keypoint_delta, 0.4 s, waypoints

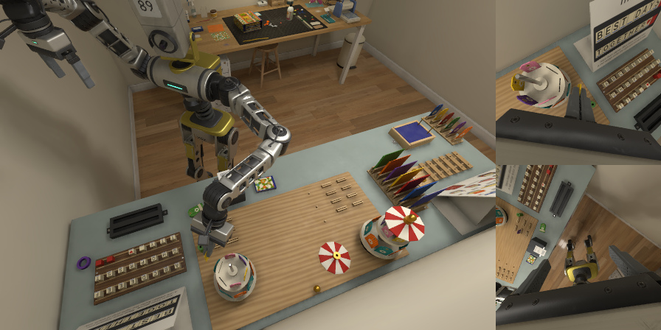R -493 356 556, 0 100 0, -90 0 44, 110. L -135 699 173, -22 87 -44, -90 -1 44, 1. Base. Camera 921, -2 82 58, 100 2 0

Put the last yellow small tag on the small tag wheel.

R500500500 L522522478522498484516498493
